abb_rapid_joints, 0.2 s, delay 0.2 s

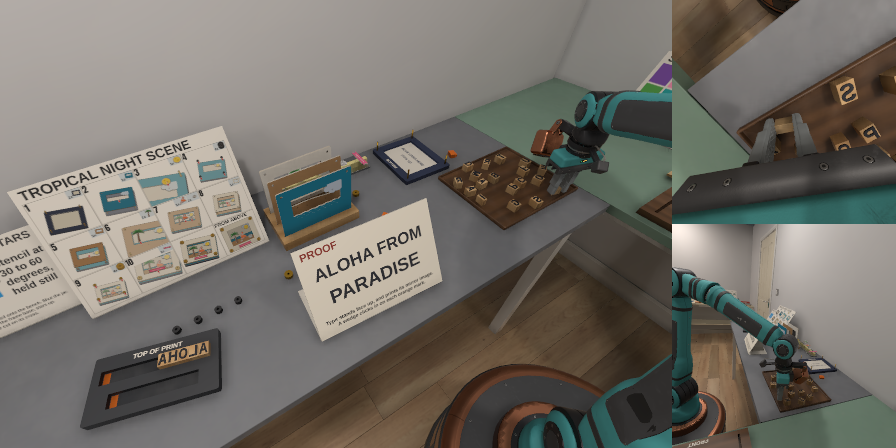R joints 48 1 112 0 66 -22, 452 -431 27, 0 0 -100, 43 90 0, 24. Base. Camera 253 432 632, 57 -37 -73, -59 -80 -6
MoveAbsJ [47.8,1.5,112.4,-0.1,66.2,-22.2], vmax, fine, tool0;
g_MoveTo 24.0;
Set_base [0.0,0.0,0.0];

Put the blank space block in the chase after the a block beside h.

MoveAbsJ [45.8,-0.7,110.1,-0.2,70.5,-18.7], vmax, fine, tool0;
g_MoveTo 0.0;
